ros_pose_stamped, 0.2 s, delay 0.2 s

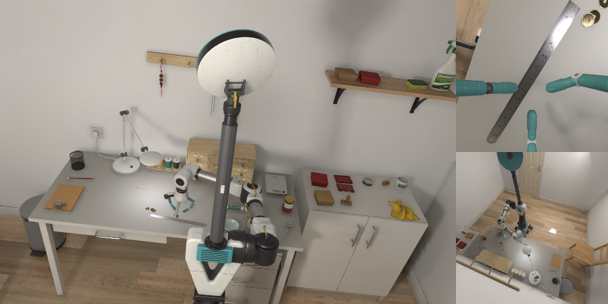R 557 205 31, 7 7 -99, 99 -11 7, 46, tips 0 -30 167, 25 15 168, -25 15 168. Base. Camera -927 41 1503, 83 -4 -56, 3 -99 10
pose: {position: {x: 0.5572, y: 0.2049, z: 0.0308}, orientation: {x: 0.744, y: 0.667, z: 0.050, w: 0.000}}
gripper: {position: 0.0460}
thumb: {thumb_x: 0.0000, thumb_y: -0.0297, thumb_z: 0.1674}
index: {index_x: 0.0253, index_y: 0.0147, index_z: 0.1677}
middle: {middle_x: -0.0254, middle_y: 0.0145, middle_z: 0.1676}
base: {forward: 0.0000, left: 0.0000, turn_left: 0.000}

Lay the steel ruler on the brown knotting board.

pose: {position: {x: 0.5561, y: 0.2036, z: 0.0090}, orientation: {x: 0.753, y: 0.658, z: -0.008, w: -0.005}}
gripper: {position: 0.0468}
thumb: {thumb_x: 0.0000, thumb_y: -0.0300, thumb_z: 0.1673}
index: {index_x: 0.0261, index_y: 0.0153, index_z: 0.1677}
middle: {middle_x: -0.0261, middle_y: 0.0146, middle_z: 0.1676}
base: {forward: 0.0000, left: -0.0001, turn_left: 0.000}
